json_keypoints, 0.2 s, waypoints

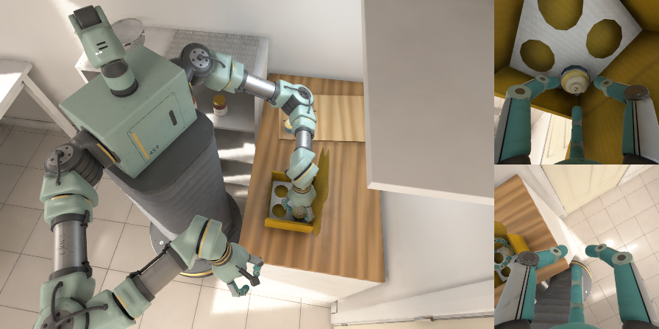R 513 -144 268, 42 6 -91, -46 -84 -27, 33, tips 0 -25 147, 21 12 147, -22 12 147. L 507 180 78, 17 -4 -99, -5 100 -4, 61, tips 0 39 147, 34 -19 146, -33 -18 146. Base. Camera 602 -230 1099, -31 38 -87, 79 61 -2
{"right": {"points": [463.4, -151.4, 377.0, 525.8, -122.0, 275.2, 501.1, -166.9, 261.0], "thumb": [0.0, -24.7, 146.8], "index": [20.9, 12.0, 146.7], "middle": [-21.6, 12.4, 146.5]}, "left": {"points": [486.8, 184.4, 196.3, 504.7, 220.3, 76.2, 508.4, 139.8, 79.8], "thumb": [0.0, 38.7, 146.9], "index": [33.7, -18.9, 146.4], "middle": [-32.8, -18.4, 146.5]}, "base": [0.0, 0.0, 0.000]}

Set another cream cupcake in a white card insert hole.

{"right": {"points": [463.2, -151.2, 377.1, 525.6, -121.9, 275.4, 500.8, -166.9, 261.2], "thumb": [0.0, -24.9, 146.9], "index": [21.2, 12.1, 146.8], "middle": [-22.0, 12.5, 146.6]}, "left": {"points": [466.6, 190.4, 249.4, 485.0, 229.4, 129.5, 491.8, 144.2, 133.3], "thumb": [0.0, 40.7, 146.9], "index": [35.5, -20.2, 146.4], "middle": [-35.0, -20.0, 146.4]}, "base": [0.1, 0.1, 0.000]}
